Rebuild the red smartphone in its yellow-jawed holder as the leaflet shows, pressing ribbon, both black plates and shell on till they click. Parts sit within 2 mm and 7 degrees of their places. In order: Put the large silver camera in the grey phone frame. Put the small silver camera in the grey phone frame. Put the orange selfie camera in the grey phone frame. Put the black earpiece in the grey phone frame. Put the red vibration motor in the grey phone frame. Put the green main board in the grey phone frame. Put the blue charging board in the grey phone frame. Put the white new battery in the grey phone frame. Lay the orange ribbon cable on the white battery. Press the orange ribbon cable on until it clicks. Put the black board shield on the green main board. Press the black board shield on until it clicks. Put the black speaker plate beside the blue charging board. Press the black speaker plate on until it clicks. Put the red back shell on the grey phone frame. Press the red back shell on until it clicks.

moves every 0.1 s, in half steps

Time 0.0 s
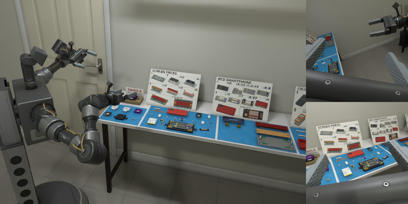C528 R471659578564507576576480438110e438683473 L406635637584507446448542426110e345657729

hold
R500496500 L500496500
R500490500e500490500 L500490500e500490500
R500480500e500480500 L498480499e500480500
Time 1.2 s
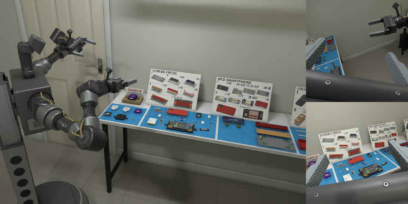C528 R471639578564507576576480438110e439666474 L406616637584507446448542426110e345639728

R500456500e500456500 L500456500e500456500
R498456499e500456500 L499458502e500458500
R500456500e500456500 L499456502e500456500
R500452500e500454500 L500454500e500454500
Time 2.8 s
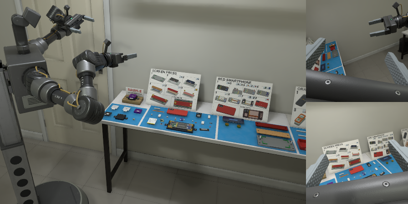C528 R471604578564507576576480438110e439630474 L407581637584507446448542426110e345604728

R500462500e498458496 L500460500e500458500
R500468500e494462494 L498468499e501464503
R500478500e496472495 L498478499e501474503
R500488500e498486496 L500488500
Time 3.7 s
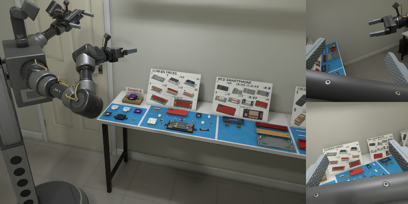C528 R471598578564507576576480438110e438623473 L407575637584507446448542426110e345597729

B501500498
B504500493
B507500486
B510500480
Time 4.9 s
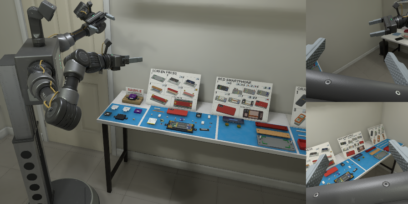C528 R483598541584507553553480418110e422622452 L440575616563507423428542445110e404596723

B536498432
B537497429
R498500499 B539497424
B540497423
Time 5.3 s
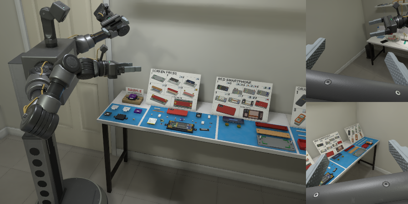C528 R485598512594507533534480408110e406622438 L460575595545507411418542462110e448596708

B541497421
R499500497 B542497419
B543496417
B544496415
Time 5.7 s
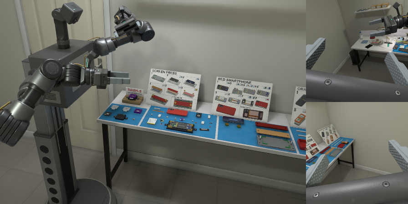C528 R479598479599507508510480403110e384622428 L475575566521507402411542484110e492596679

B544496418
L497498498 B544496417
B542496419
B542496420
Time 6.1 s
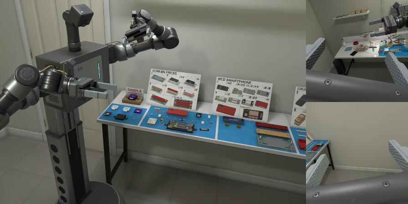C528 R465598449598507483485480403110e360622424 L484575533495507400410542507110e528596638

B541496422
B540497424
B539497427
B538497427
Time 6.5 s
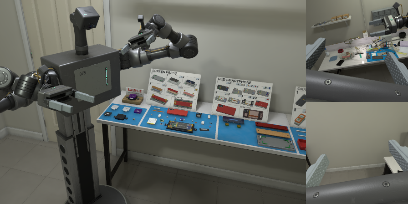C528 R446598425592507460462480410110e338622425 L484574503472507404414542528110e552596594

B536497431
B533497436
B531497440
B529498445
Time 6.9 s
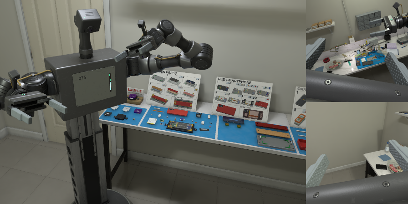C528 R425598409582507443445480419110e319622431 L478575478454507412421542545110e563596552

R499498502 B527498452
B524498456
B520498463
R501500503 L500500504 B517499469
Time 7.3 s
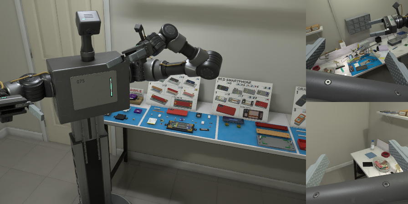C528 R411598400574507433435480427110e307622437 L472575461442507419428542555110e566596522

R500498504 B514499474
B511499478
B508499485
R503500502 L503498502 B505499491
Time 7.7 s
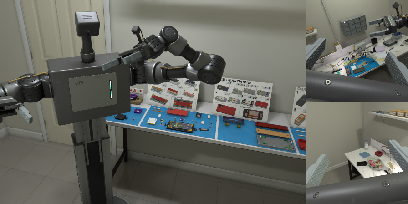C528 R404598397570507429431480430110e303622440 L469575455438507422431542559110e566596509

hold
B500499500
L500500504 B501499505
B502499510
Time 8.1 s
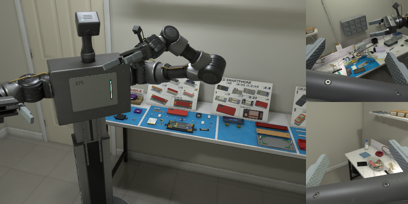C528 R406598397570507429432480430110e304623438 L470574456439507421430543558110e567597509

B503499516
R502500497 B504499522
R504500498 L503500499 B505499528
R504498500 B505499532
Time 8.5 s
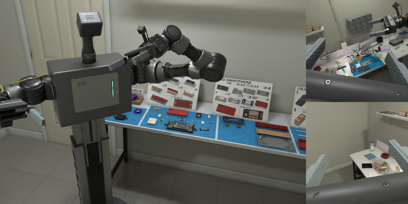C528 R417598394575507434437480425110e311622430 L477575457444507417427542553110e570596516

B506499536
B507499540
B508499545
L503500499 B509499550
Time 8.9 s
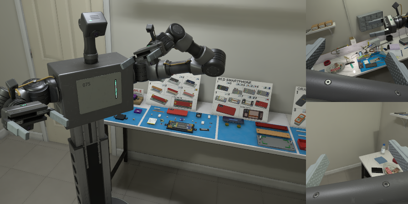C528 R437598392582507444446480418110e327622415 L488574462454507411421542544110e574596530

B510500555
R503500502 B511500560
B511500563
B512500567
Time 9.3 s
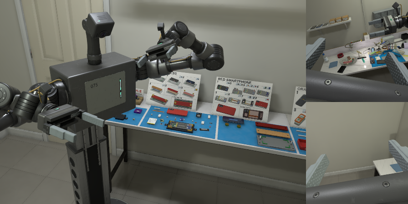C528 R465598392591507458460480410110e352622398 L505575470470507405415542530110e577597551

B513500571
R500500500 B513500574
B513500578
L501500503 B514500581
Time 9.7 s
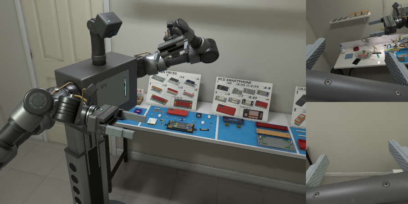C528 R499598399597507478480480404110e386622382 L521574483490507401410542512110e575597577

R502498504 B515500584
B516501586
B516501589
B516501590
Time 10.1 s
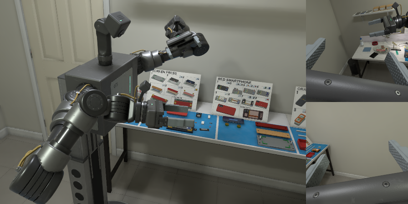C528 R536598417600507502503480402110e430622372 L537575503514507401410542490110e567597607

B516501590
B517501593
B517501593
B517501595
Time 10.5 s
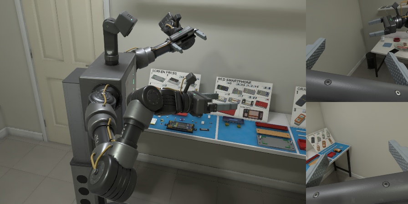C528 R568598444596507527528480406110e477622374 L548574528539507408415542468110e551597635

L501500503 B517501595
B517501595
B517501594
B516501593
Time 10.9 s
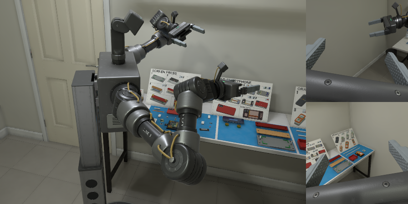C528 R595598480586507551552480417110e525622388 L552575556562507421427542447110e527597660

B516501594
B517501592
B517501590
B516501590
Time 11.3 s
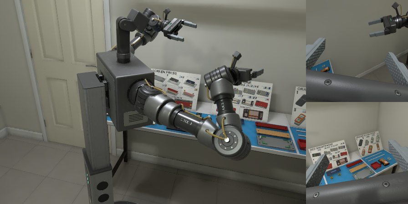C528 R610598520570507572571480433110e566622414 L550575583580507440443542430110e498597677

B515501588
B515501586
B515501583
B515501581
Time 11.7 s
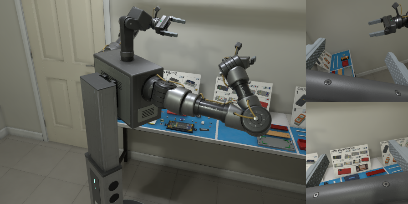C528 R614598560550507586585480452110e598622447 L540574607592507461462542418110e467597686

B514501578
B514501576
R498500499 B513501571
B512501568
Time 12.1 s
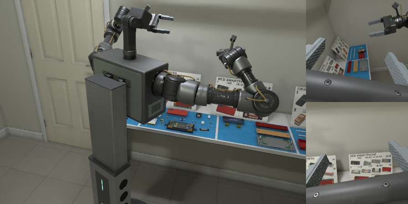C528 R610598596531507595594480471110e618622482 L528575626598507481480542412110e439597687

B512501564
B512501561
R501500498 L501500498 B511501557
B509501553
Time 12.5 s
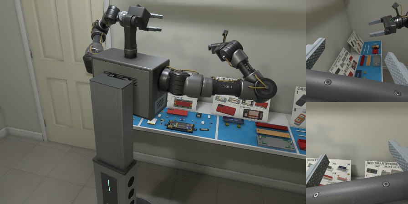C528 R601598624514507599597480488110e629622514 L515575639600507499496542410110e416597684

B508501547
B508500543
B508500538
R501500498 B507500534
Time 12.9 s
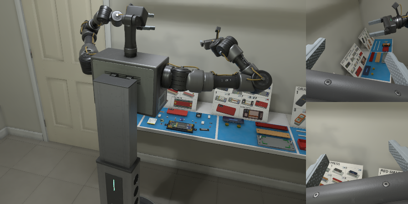C528 R591598642501507600598480500110e633622538 L504574646599507511507542410110e400597679

R503500499 B506500530
L503500499 B505500525
B504500520
B502500515
